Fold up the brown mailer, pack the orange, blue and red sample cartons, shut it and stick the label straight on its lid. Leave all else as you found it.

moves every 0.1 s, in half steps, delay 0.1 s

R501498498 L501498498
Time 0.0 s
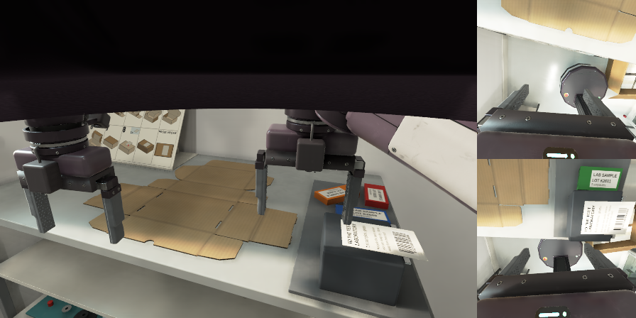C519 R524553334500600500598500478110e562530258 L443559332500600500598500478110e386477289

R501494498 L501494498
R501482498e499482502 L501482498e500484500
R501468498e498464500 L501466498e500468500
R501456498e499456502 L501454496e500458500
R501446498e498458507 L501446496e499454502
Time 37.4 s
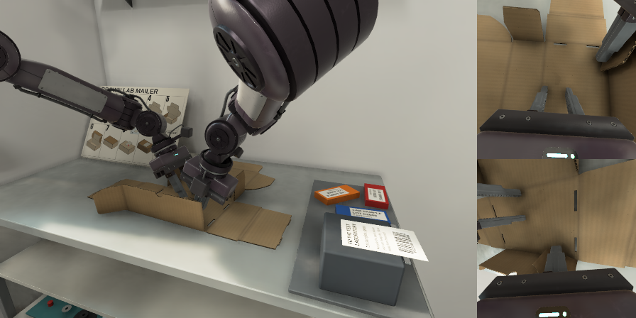C519 R474582382465592516584538462000e509493301 L469584411546586478457500410035e388494375

R498500499
hold
hold
R504500501
R537500508
R573498513
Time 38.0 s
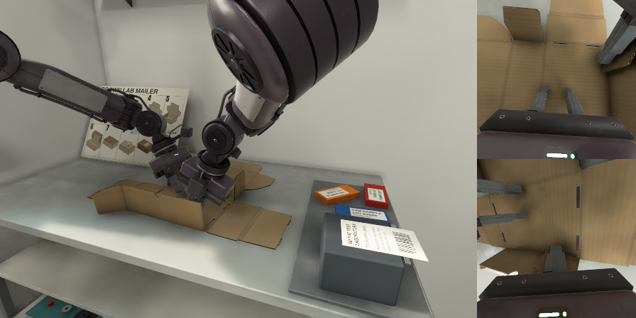C519 R475582382465592516584539462000e510492302 L469584411546586478457500410035e388494375

R584486500
R578470483
R556440484e543468483
R531414501500498500509e543464492 L493510496
R507418511505482497500e529470507 L478478501
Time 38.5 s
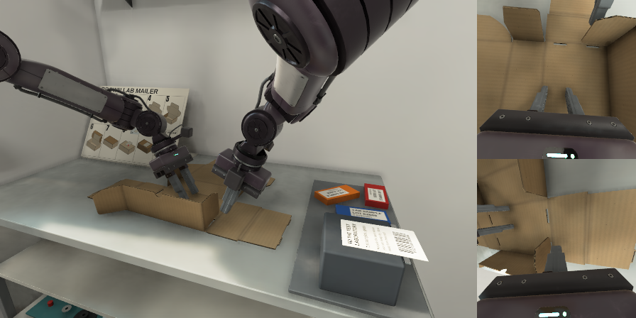C519 R495572381465592517584539463000e520484299 L469584411546586478457500410035e387495375

R487436515511464493517 L456440506500500500491
R471460515514450488500 L435422503
R460484514515440486525 L416430492500500500476e446524472
R459496516518438488500 L409442483
R463500519518438488510 L406454477498498500481e439512478
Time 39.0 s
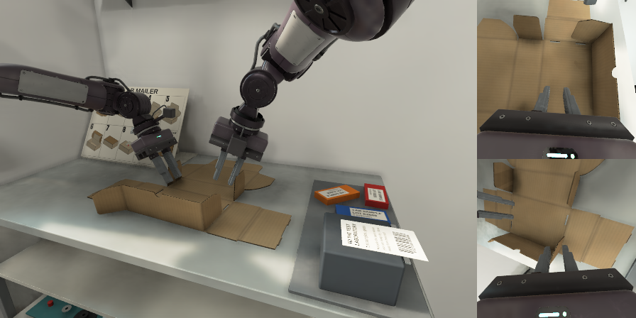C519 R489561386467594513594532506027e521481306 L453569411546587479457500410013e372502367

R463500519518438488500 L409464471493486504500e422504484
R462498520518438488509 L415470465485470508500e407496492
R463498517517438486500 L431480461478456511500e411490497
R463498517517438486511 L449490461473446515500e427486497
R461502518518440488500 L464496461473442515500e438482499
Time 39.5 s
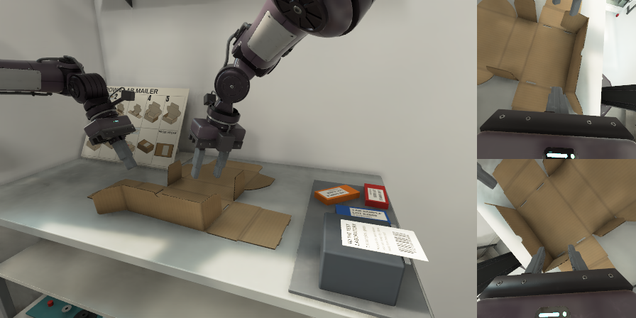C519 R478561392473596510572513569057e518479316 L430560402544588481490484402000e348501362

R463508519518442488510 L473500463473442515500e445480501
R463536519514452490500 L475500465473442515500e448478506
R463566519509468494507 L475500465473442515500e450476508
R464586515505484497500 L473500465473442515500e454474507
R470590511 L474500467473440515500e462476503
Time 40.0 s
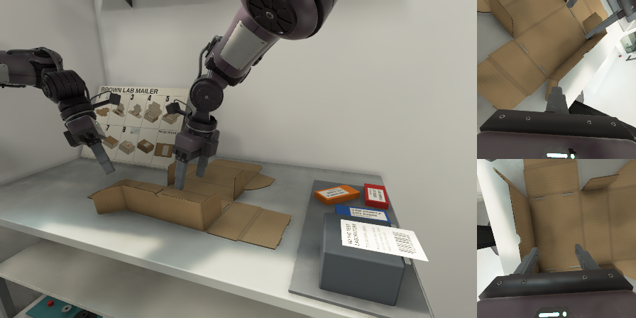C519 R468574398476597510541500591074e510481325 L423561392541589483546463419000e333495363

R483568506 L475500465473440515500e468482495
R496536499 L475506465475442514500e477494483
R501520496 L480530470478452511500
R501518496 L488560476483466508500
R501512498 L497586486491482506500
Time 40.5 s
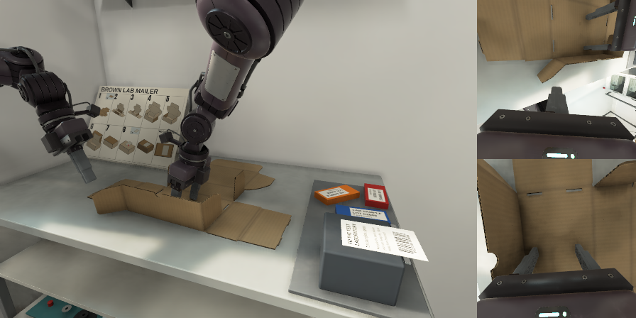C519 R466585399476597511541500591074e503484328 L417568384539590482581457460000e327493357

L501596496499494502500
L502562500
L502520500
L500500500
hold
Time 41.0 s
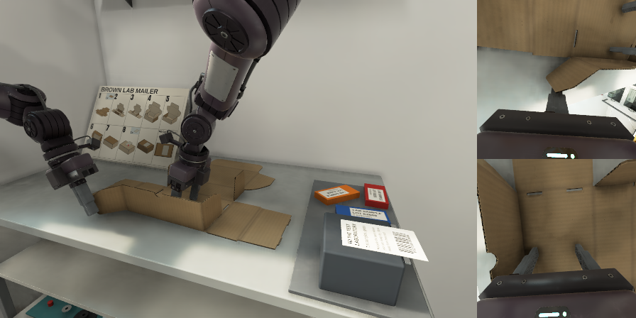C519 R466585399476597511541500591074e503484328 L417581384539591482583458463000e331496355

hold
hold
L502500501
L503500503
hold
hold
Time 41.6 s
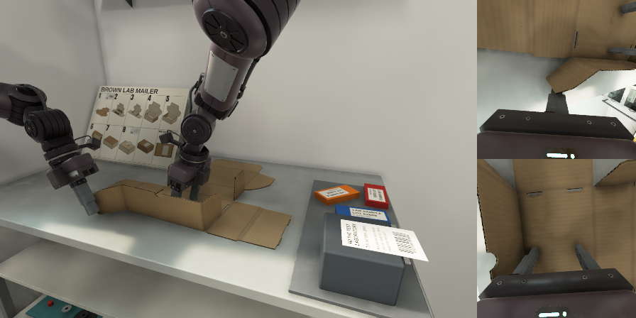C519 R466585399476597511541500591074e503484328 L417581384539591483583458463000e331496356

L512504524
L522506550
L517504562
L505500565
L511498561
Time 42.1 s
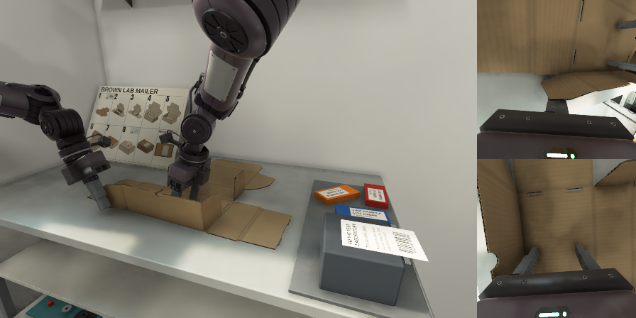C519 R466585399476597511541500591074e503484328 L420582395539591483583458463000e339497363

L528498555
L545500543
L557498530
L562498510
L564498493
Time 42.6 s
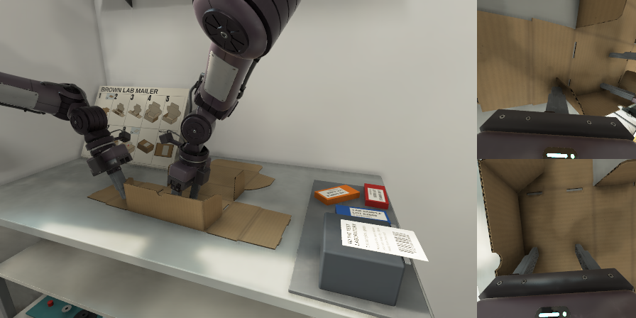C519 R466585399476597511541500591074e503484328 L433582407539591482583458463000e352498371

L557498474
L550498459
L534500453
L518500456
L507500471
